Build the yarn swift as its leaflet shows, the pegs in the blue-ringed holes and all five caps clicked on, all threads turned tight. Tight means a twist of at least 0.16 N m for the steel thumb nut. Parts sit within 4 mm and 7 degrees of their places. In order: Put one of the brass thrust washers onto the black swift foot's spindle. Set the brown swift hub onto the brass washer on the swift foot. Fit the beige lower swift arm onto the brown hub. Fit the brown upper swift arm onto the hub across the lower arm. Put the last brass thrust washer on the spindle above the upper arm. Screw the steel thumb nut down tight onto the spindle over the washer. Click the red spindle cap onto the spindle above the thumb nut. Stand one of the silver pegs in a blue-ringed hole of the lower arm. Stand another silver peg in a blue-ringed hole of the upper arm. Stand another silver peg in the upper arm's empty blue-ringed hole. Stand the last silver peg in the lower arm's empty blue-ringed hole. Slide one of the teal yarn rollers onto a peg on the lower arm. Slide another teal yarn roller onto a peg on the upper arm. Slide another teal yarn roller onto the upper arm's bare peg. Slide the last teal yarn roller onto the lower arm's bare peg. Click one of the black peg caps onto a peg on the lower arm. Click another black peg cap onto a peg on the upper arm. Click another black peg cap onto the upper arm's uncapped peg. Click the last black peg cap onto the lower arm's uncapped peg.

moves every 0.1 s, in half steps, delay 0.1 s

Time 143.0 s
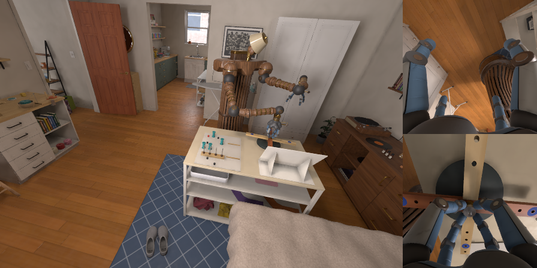C532 R693722608500600500419500442031t500474679i525500679m500525678r475499679e593667616 L816680758500600500505500400196t500610679i610500679m500390679r390500679e762622665

R503502497500410500500t500497500i503499500m500502500e483464483
R500504497500402500500t500498500
R500502494501402499500m500501501r499501500e482460482
R500504497503402500500
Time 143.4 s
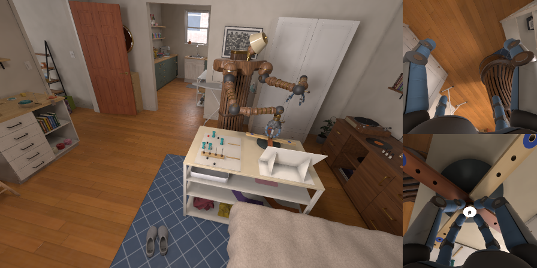C532 R693722608500600499473499404036t500471679i528500679m500527678r472499679e592659613 L816680758500600500505500400196t500610679i610500679m500390679r390500679e762622665

R500504497501402501500m500501501e485462484
R503504497500402500500m500501500r499500500
R501502496501402499500e485462487
R500502497503402500500
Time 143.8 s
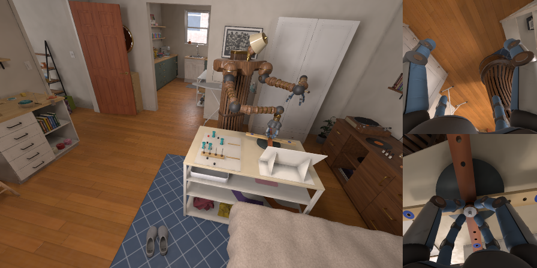C532 R694722608500600499546499411038t500471679i528500679m500528679r472500679e592653611 L816680758500600500505500400196t500610679i610500679m500390679r390500679e762622665

R500502497501402501500e485460487
R501504499500404500500
R501504496500404500500
R501504496503406500500e487466490
